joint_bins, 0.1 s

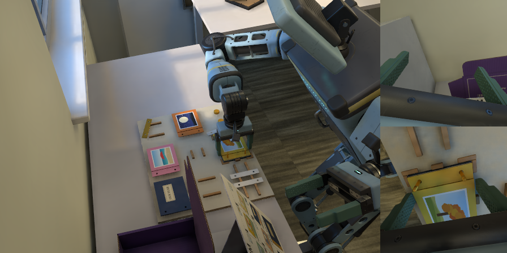R joints 106 37 -92 126 -105 89 0, 378 -121 814, 0 -1 -100, 100 -1 0, 101. L joints 49 64 42 136 -120 82 1, 430 464 1247, 99 7 -8, 3 -90 -44, 110. Torso joints 374. Base. Camera 693 872 1855, -12 -74 -66, -97 23 -8

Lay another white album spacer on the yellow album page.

130 128 131 130 131 129 129 235 128 128 128 128 128 128 128 255 128 128 128 128
